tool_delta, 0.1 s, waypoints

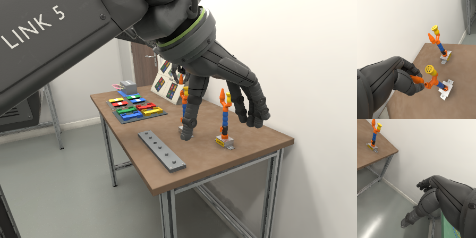R 49 127 293, 0 100 0, 89 0 45, 81, tips 13 -10 103, 18 89 104, 3 89 105, -11 90 102, -24 88 86. L 2 207 944, -1 100 -1, -100 -1 -4, 12, tips 13 -26 104, 21 -50 105, 5 -51 105, -9 -35 47, -18 -35 43. Base. Camera 439, -2 37 93, 100 4 0

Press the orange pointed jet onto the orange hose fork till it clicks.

R500499500500500500500 L498499505501499500488t501484495i498509497m500509497r501501501l500500500 B500500500
